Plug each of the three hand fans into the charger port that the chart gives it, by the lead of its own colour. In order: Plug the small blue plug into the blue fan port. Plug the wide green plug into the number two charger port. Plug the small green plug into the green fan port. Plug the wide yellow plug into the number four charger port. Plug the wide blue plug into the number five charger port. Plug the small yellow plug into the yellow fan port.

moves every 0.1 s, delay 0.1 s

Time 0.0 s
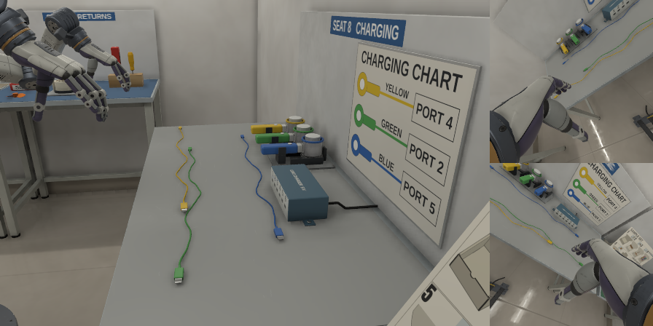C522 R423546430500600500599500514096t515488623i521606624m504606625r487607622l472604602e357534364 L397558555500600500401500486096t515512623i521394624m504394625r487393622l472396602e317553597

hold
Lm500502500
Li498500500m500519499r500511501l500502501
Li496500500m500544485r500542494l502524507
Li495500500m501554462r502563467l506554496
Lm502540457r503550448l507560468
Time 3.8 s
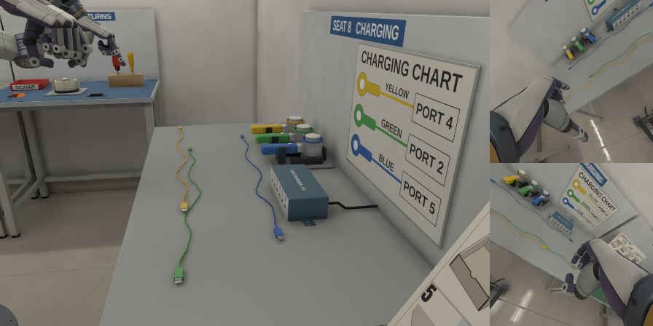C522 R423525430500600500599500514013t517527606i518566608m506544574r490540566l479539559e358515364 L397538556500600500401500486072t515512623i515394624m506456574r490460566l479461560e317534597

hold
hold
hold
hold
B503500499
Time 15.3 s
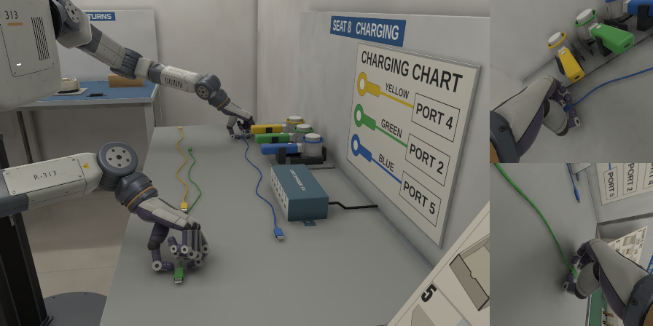C522 R477608392508585449599497511009t517530606i518564608m506544574r490540566l478539560e385560362 L503609578508599489401507488005t518468606i518439608m506457574r490460566l479461560e399546608

Li501505500
Rt500502500i500495500 Lt500498500i500505500
Rt500503500i500495500 Lt500497500i500505499
Ri500495500 Li501504499
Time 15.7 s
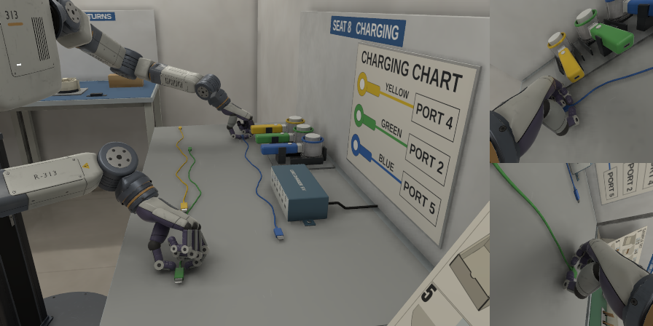C522 R477608393508586449599497511005t517532606i518560608m506544574r490540566l478539560e385560362 L503609578508599489401507488000t518465606i519445608m506457574r490460566l479461560e399546608

Rt501501499i501497499r500500499 Lt500497500
Rt501506497i501493496m500500497r500500497l500500498 Lt500501500i500501500
R499503499t501510494i502489493l501500497 L501502500t500497499i500504498m500500499r500500499l500500499
Rt501511494i502488493m500500497r500500497 Lm500500498r500499498l500500498
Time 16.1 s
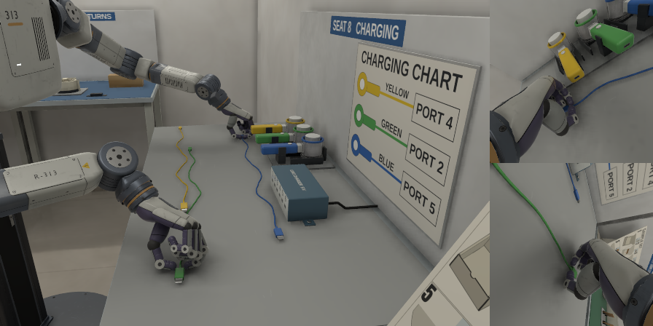C522 R477608393508586449599497511004t517533606i518559608m506544574r490540565l478539559e385560362 L503609578508599489401507488000t518464606i520447608m506457574r490460566l479461560e399546608

Rt502513494i503487493m500500497r500500497l501501497 L500502500m500500498r500500497
Rm500500497r500500497 Lt500496499i501504498m500500498r500499498l501500498
Rm500500497r500500497l500500498 Lt500495498i501505497m500500498r500500498
Rt501513493m500500497r500500497l500500498 Lm500500498
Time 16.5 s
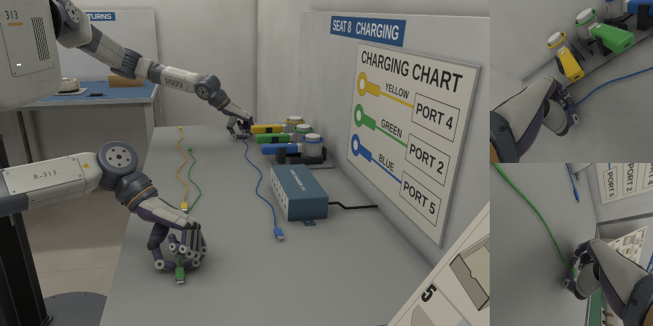C522 R477608392508585449599497511003t518533607i521559608m506544569r490540561l479540555e385560362 L503610578508599489401507488000t518463606i519448608m506457572r490460564l478461558e399546608

Lt501494497i501506496m500500498r500500498l500499499
Rm500500497r500501498l500501498 Lt501497499i501504498
hold
Rt503513493m500500497r500501498l500501498
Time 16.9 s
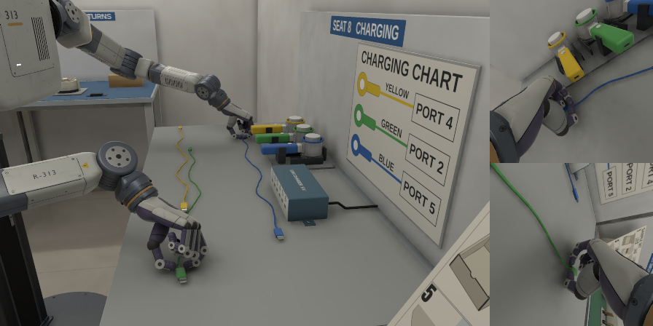C522 R477608392508585449599497511003t517533607i523558608m506544566r491540558l479540553e385560362 L503610578508599489401507488000t518463605i519449608m506456570r490459562l479460556e399546608

R499501503 L500498499
R500496506500499501500 L500493498
R503488513500494501500t502513492m500501499r499502499l500501499 L499486492
R507482522500488500500t502510494i497492496 L496481485500501500500
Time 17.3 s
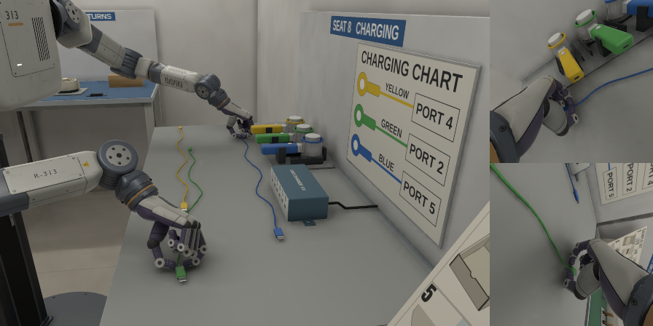C522 R477607393508586449599498511003t518533607i523558608m506544563r491541557l478541551e385560362 L503608578508599489401506488000t518463606i520449608m506456569r490459562l479460556e399546608

R510483531499481500500t502506496i497495497 L494480476499506500500
R512488538500476500500 L493482471498512500500
R513491542500473500500i500494497 L493485465497520500500
R513493541501473500500 L492483451496528499500t500496498i501506497m500500501r500500501l500501501
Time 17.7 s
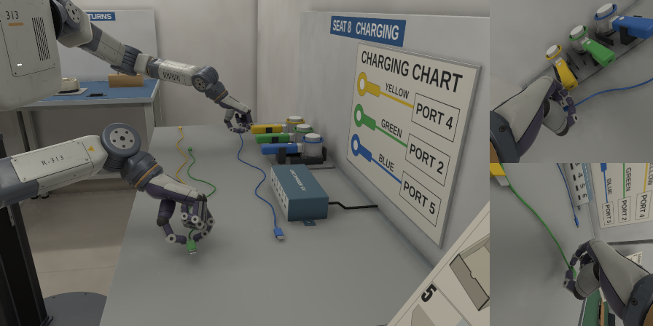C522 R482601406520585452593498536004t520533607i519559608m506545562r490543556l478542551e390558362 L501602572506599488400505494000t518463606i519448608m506456569r490459562l479460556e398543610

R512496536501473500500t500508496i500492496 L490482438496533498500t500495498
R514499533502473501500t500509495i501491495 L492488452501532499500i501506496l501500500
R516498542501473501500t500510494i502490494 L494493462498531500500t500494497i501507496m500500499r500499499
R516498546500473500500t500512494i502489494e526489507 L495496468496530500500t501493497i502508495
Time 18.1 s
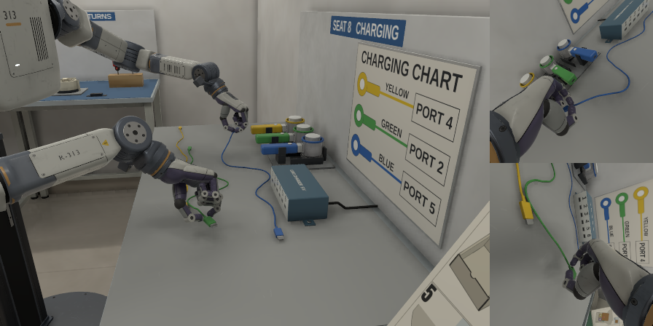C522 R488599423537586464571498570004t520533607i518559609m506545562r490543556l478542550e397556364 L497595551501598482406507534000t518463606i519448608m507457570r490460563l478461557e402541609

R515499544500473500500t500513493i502488492 L494495465496529500500l500500499
R515500538501473500500 L494494460497529500500t501492496i502509494r500500499
R516501537502473500500 L496496459497529500500
R518502538501474501500 L497498462497528500500t501490495i502510493m500499499r500500499l500500499
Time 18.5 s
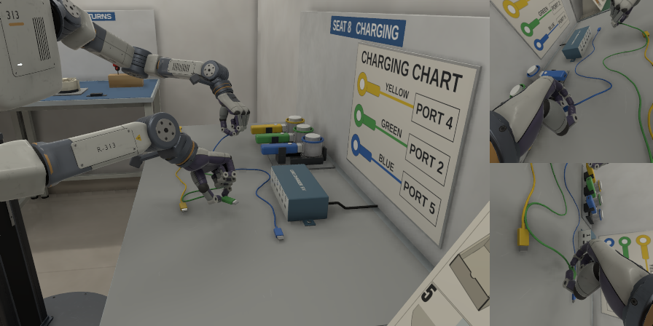C522 R495598443548586481538499593004t519533606i518559609m506545562r490543556l478542550e410552369 L494593537492597479429509570000t518463606i519448608m507457569r490459561l479460556e410546603

R519503538500473501500 L499501466497528500500
R518503533500474500500 L501502469497527500500
R516503524501479500500 L504503475497522500500t501489494i502512492m500500499r500499499l500499499
R514503518501484500500 L506504481498517500500
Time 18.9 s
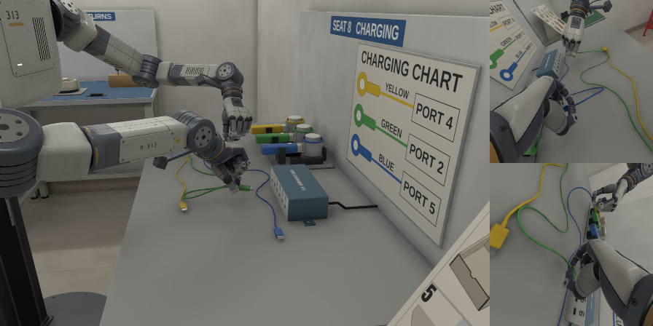C522 R504599459551586501500499600004t519533606i518559608m506545562r490543556l478542550e423546378 L493593522483596480464513592000t518462606i520448608m507456568r490459561l478460555e423552591

R511503511501491500500 L506505490499509500500t501487493i502513491m500500498r500499498
R507502506t500511495i503489494 L505504497
R503501502t499507497i501492496 L503502501t501486492i503514490l501500499
Rt499506497i501494497 L501500500
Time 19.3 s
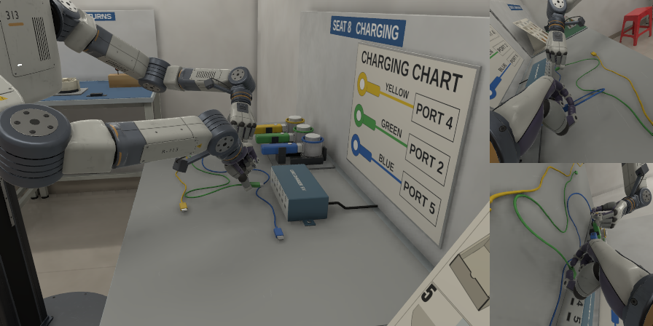C522 R509600465550586510485498599004t519533607i518559608m506545562r490543556l478542550e428547386 L495595517480596481479515597000t518462606i520449608m507456566r490458559l478459554e429553583

Lt501485491i503515489m500500499
hold
Lt502484490i504516488m500500499r499500499l500500499
hold
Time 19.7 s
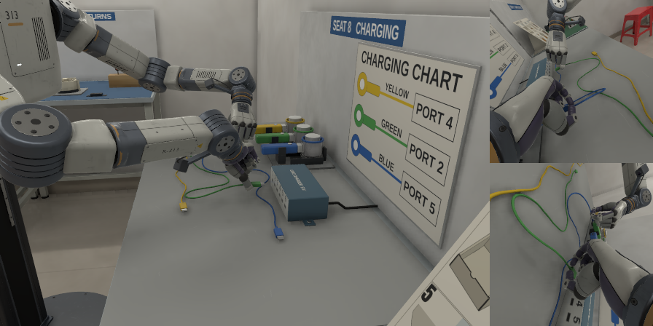C522 R509600465550586509485498599004t518533607i518559608m506545562r490543556l478542550e428547387 L496595516480596481479515597000t518462606i519449608m507456565r490458558l479459553e429553583

Lt502483489i504517487m500500499
hold
Lt502481488i504518486m500499499r500499499l500499499
hold
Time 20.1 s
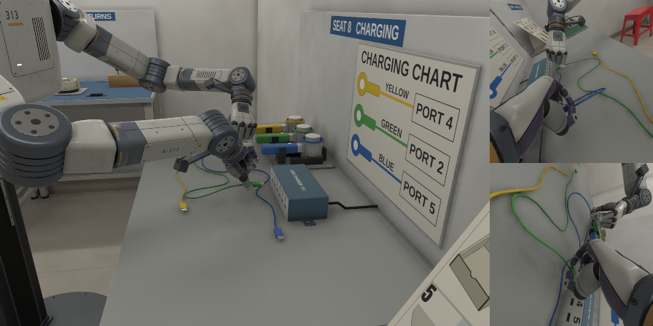C522 R509600465550586509485498599004t518533607i518559608m506545562r490543556l478542550e428547387 L496595517480596481479515597000t518462606i519449608m507456564r490458558l478459552e429553583

hold
hold
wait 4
R504502503499498499500 L503502499
R508504505497497499500 L507503499500501499500
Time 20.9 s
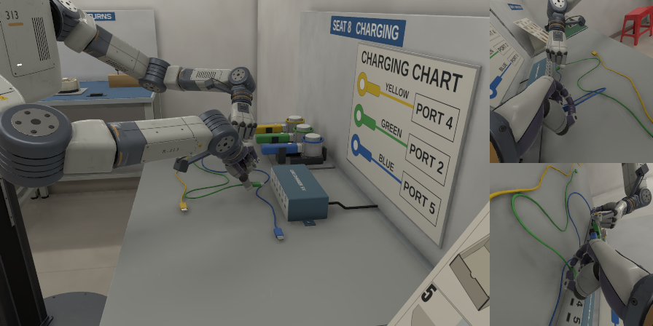C522 R509600465550586509485498599004t518533607i518559608m506545562r490543556l478542550e428547387 L496595517480596481478515597000t518462606i519448609m507455564r490457557l478458551e429553583

R509505506497497500500 L510504499501502499500
R509504505498497500500 L512504499
R508502504498498499500 L512504498501501499500
R506501502 L511503498501501498500
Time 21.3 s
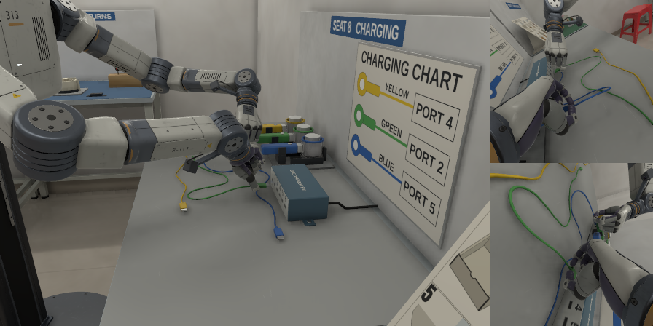C522 R513602467551586509480502598004t518533607i518559608m506545562r490543556l478542550e431547392 L500597516481596482480514597000t518462606i519448609m507455564r490457557l478458551e432553579

R504501502 L510503499
R503500501 L510503499500501499500
R502500500 L509503500
R502500500 L507502500501501500500
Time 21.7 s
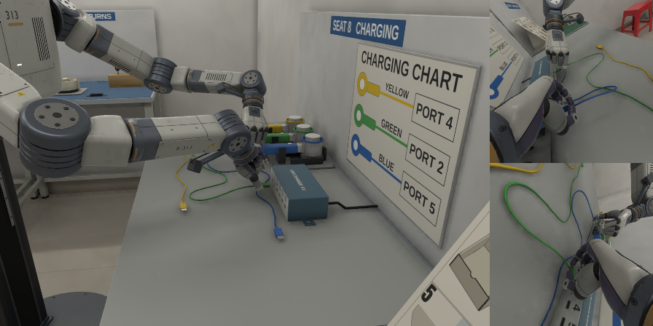C522 R514602468551586508480503598004t518533607i518559608m506545562r490543556l478542550e433546394 L505598516482597483482514597000t518462606i519448609m507455564r490457557l478458551e436552575

R502500500 L506501500
R502500500 L504500500
R502500500 L503500501
R502500501 L503500501
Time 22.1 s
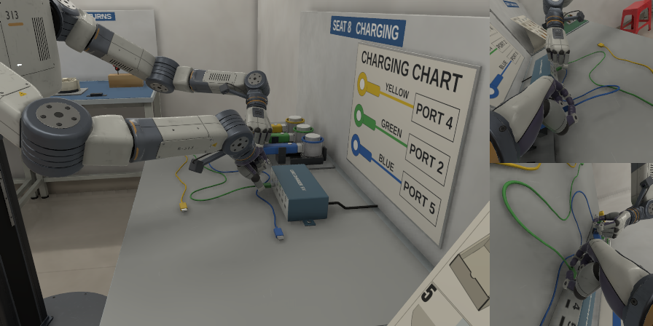C522 R515603468551586508480503598004t518533607i518559608m506545562r490543556l478542550e433546395 L507599516482597484483513598000t518462606i519448609m507455564r490457557l478458551e438551573

R503500501 L504500500
R503500501 L505500500
R503500500500503500500t499506496i502493496 L506500501
R503500500500506500500t499508496i502492495 L508500502
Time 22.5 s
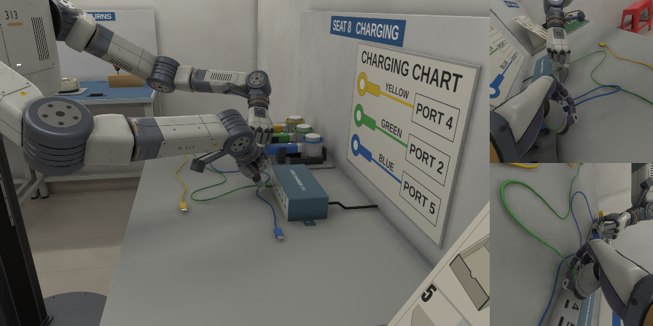C522 R516602468551586508480503598004t519533607i518559608m506545562r490543556l478542550e433546396 L508599516482597484483513598000t518462606i519449609m507455564r490457557l478458551e439551571

R502501500500505500500t499509495i502491495 L509500502
Rt499510494i501490494 L510500502
Rt499506497i500493497 L511500503
Ri501494497 L512500503
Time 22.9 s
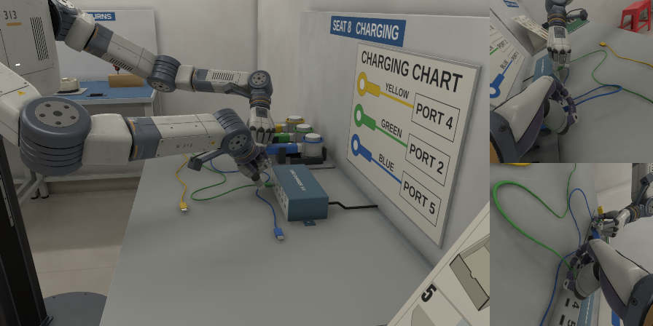C522 R516602468552585505486503599004t517533607i518559608m506545562r490543556l478542550e433546395 L510599516482597484483513598000t519462606i519449609m507455564r490457557l478458551e440550570

Ri501493496
hold
hold
hold
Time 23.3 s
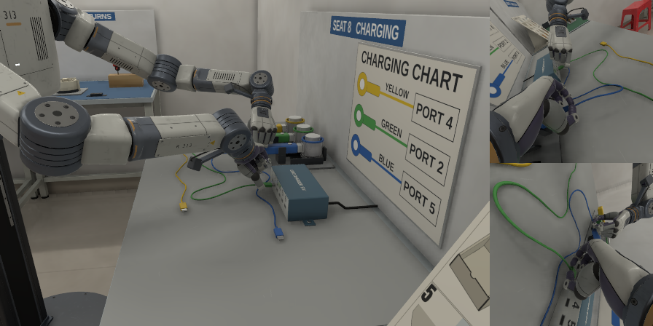C522 R516602468552585505486503599004t517533607i518559608m506545562r490543556l478542550e433546395 L510599516482597484483513598000t519462607i519449609m507455564r490457557l478458551e441550569

R503502500497498500500t500507496 L505500502
R503502500495497500500t501509496i502491495 L502500502i504518485m500500499r500500499
R503501501t501510495i502490495 Lt500486491i502512490m500501502r500501501l501501501
R503501501498499500500t500512493i502488493 L502500501t499497497i500500496m500501506r500502504l501502505
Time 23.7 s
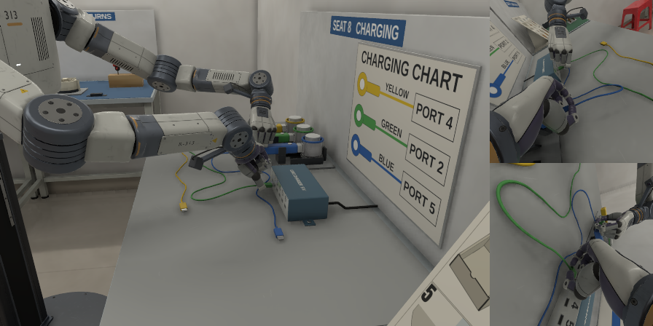C522 R516602468552586503483507598004t518533607i518559608m506545562r490543556l478542550e434545396 L510599516482597484483513598000t519462607i519449609m507455563r490457556l478458551e441550570

R504501500t500514492i502486492 L498499500t499505501i499491499m499501510r500501505l501502507
R505500500t500516491i503485491 L493498499t498506502i498490500m500501508r500501504
R506500501499500500500t501517490i502483489 L489492498t499507502i499491501m500500505l500501504
R505499502t501519489 L487485498t499505499i499494500r500500502l500500502
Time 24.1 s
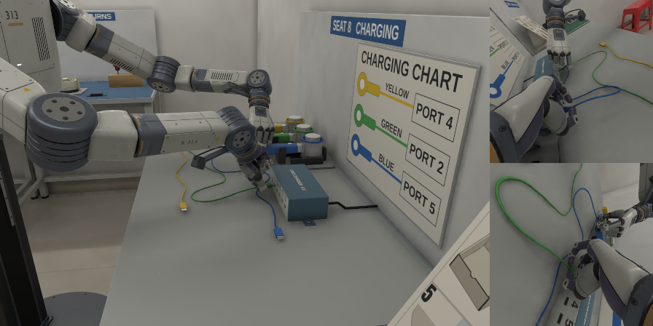C522 R517603468551586502483508598003t518533606i523558608m506545562r490543556l478542550e434545397 L508598516482597484483513598003t518467607i518440608m506457573r490459562l479461558e439551571

R507498501499500499500i501482488 L488479499r500500502l500500501e493495516
R508500500499500499500 L491479500t500502499r500500502
R508501500 L496487499r500500502
R509500500499500500500 L499496499r500500502
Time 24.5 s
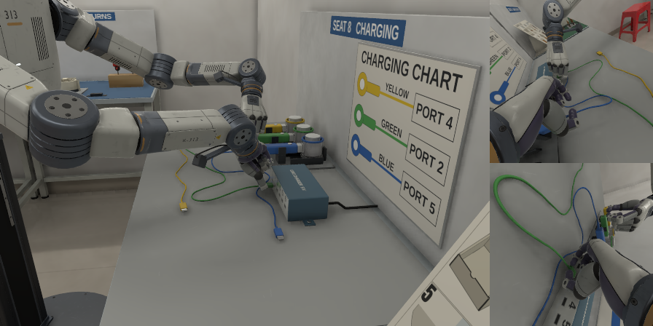C522 R518603468552585501482510598004t520533607i519559608m506545562r490543556l478542550e435544398 L503589515483597484483513598009t517470606i518436607m507456574r490459564l478461560e436549577

R509500500
R510500500
hold
R506500499500501499500
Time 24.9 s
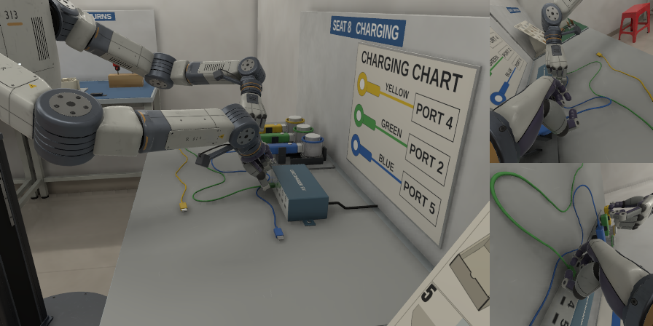C522 R519603469552586500482510598004t521533606i519559608m506545562r490543556l478542550e436544400 L503588515482597484483513598010t517471606i518435607m507456574r490459566l479461560e436549578

hold
hold
hold
hold
L503502500
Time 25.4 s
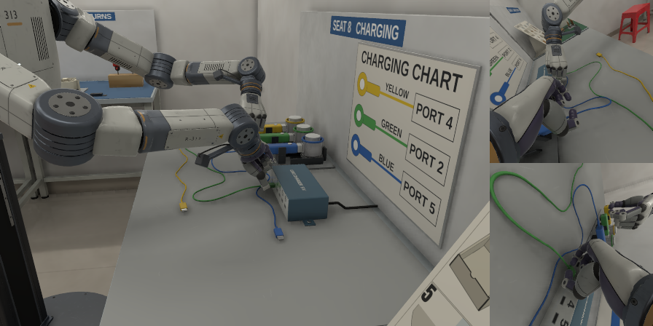C522 R519602469552585500482511598004t521533606i519559608m506545562r490543556l478542550e436544400 L503588515482597484483513598010t517471606i518435607m507456574r490459566l479461560e436549578

hold
Rt497519489
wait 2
R504500499t497517490i503483489
R502500499t498513493i502487492
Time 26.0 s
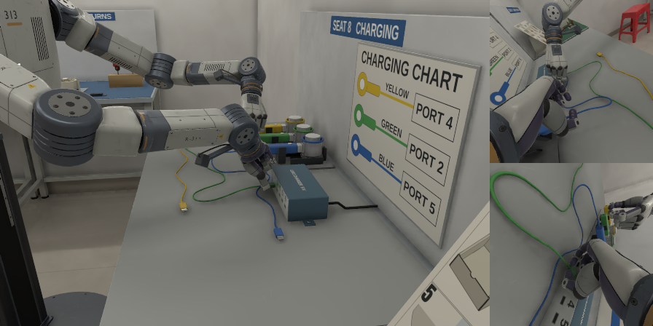C522 R519602469552585500483511598004t521533606i519559608m506545562r490543556l478542550e436544400 L503589515482597484483513598010t517471606i518435607m507456574r490459566l479461560e436549578

Rt499504498i501495498
Rt500499500i500501500 L501501500
Rt500498500i500502500
R501501499t500498500
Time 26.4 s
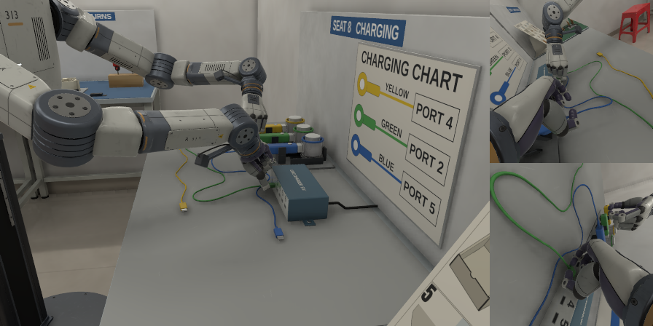C522 R519602469553585500483511598004t521532606i519559608m506545562r490543556l478542550e436544399 L503589515482597484483513598010t517471606i518435607m507456574r490459566l479461560e436549578

R496500498
R491498498e498496489
R487491497t500501500
R486484498t499496500i499506499m500499503r500499502l500499501
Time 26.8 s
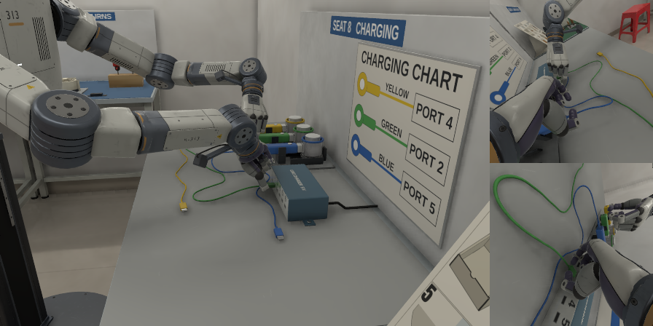C522 R518602468552585500483511598007t521531606i518561608m506545562r490543556l478542550e435543397 L504589515482597484483513598010t517471606i518435607m507456574r490459566l479461560e436549578

R488479498t498496500m500499507r500497503l501497503
R491478499t497497500m500498507r500498506l500498504
R495485499t498499500m500500506r500499504l501498504
Rm500500505r500500503l501500505
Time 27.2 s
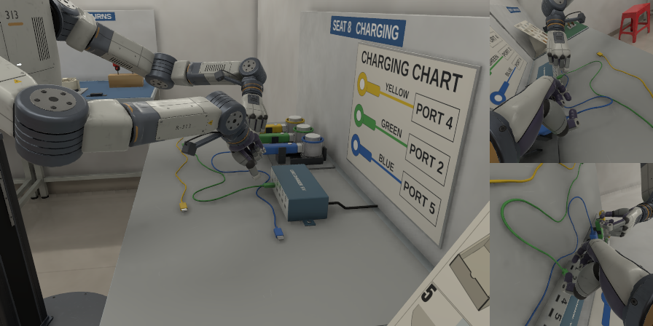C522 R513594467553585500483511598013t519527606i517567607m506543569r490540559l478540553e434540390 L503589515482597484483513598010t517471606i518435607m507456574r490459566l479461560e436549578

Rr500500502
Rr500500502
Rm500500501r500500502l500500502 L500500501500499500500
R497499500500505500500r500500502 L497499503500494500500
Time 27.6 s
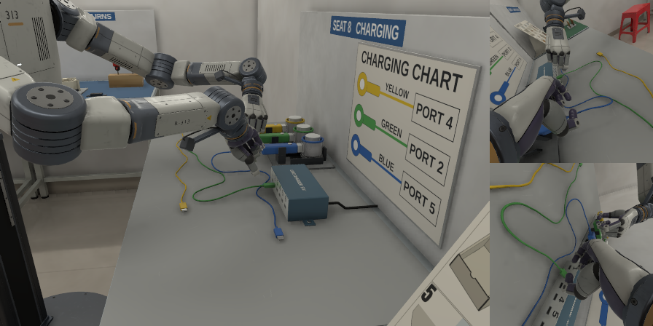C522 R512593467552585500483511598013t518527606i517567607m506543573r490540563l479539558e434539390 L503589515482597484483513598010t517471606i518435607m507456574r490459566l479461560e436549578

R494497499501511500500r500500502 L493499508501488500500
R488494496501517499500 L486499516501480500500
R482493495501522499500 L481498522501474500500
R478494495502524499500 L478499525502472500500
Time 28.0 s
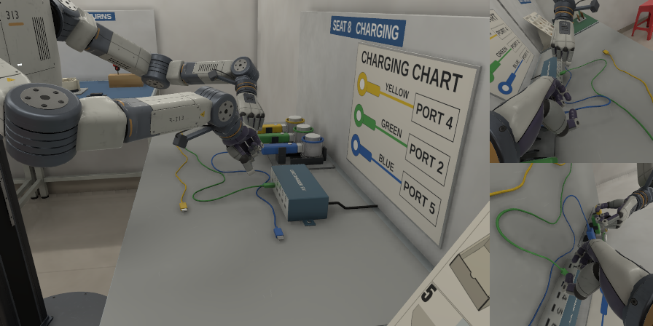C522 R510591466552585493497510599013t518527606i517567607m506543574r490540566l479539559e432539386 L501589519485597482466512593010t517471606i518435607m507456574r490459566l479461560e429550585

R478495494502525498500 L477500525502472500500
R479497493502525498500 L477501524502472501500
R480498494502525499500 L478501523502472501500
R479499494502525499500 L478503524502472501500
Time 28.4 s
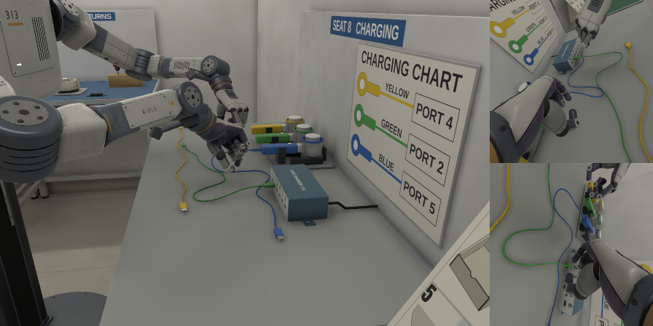C522 R500589463549584477533507594013t518527606i517567607m506543574r490540566l479539560e427544381 L491589529493598480431509572010t517471606i518435607m507456574r490459566l479461560e412546602

R479499494501525498500 L478504524502472501500
R479501494501525498500 L478504524502471501500
R479502494501525499500 L478504523502472500500
R479504494501525499500 L478505523502472500500
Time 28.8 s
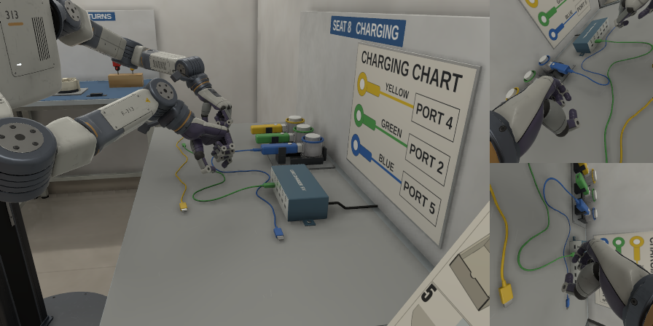C522 R490589460540584463565503576013t518527606i517567607m506543574r490540566l479539560e423552383 L482590540500598482407507537010t517471606i518435607m507456574r490459566l479461560e398537612

R479504494501525499500e497515514 L479506524502471500500
R479506494501525499500 L479507524502471501500
R479507494501524499500 L479507523502472501500
R479509495501519500500 L479509523502477500500
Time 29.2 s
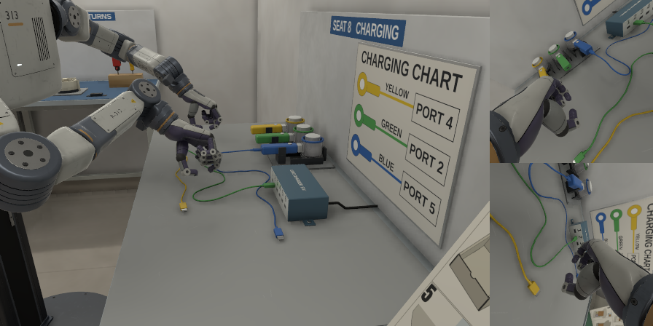C522 R481590456526585454588499548013t518527606i517567607m506543574r490540566l479539560e420559389 L473592550506599486400506497010t517471606i518435607m507456574r490459566l479461560e389531616

R480510495500514500500 L480510523501484500500
R483511496 L483511520501491501500
R487510497 L486511517
R492509497 L490509511
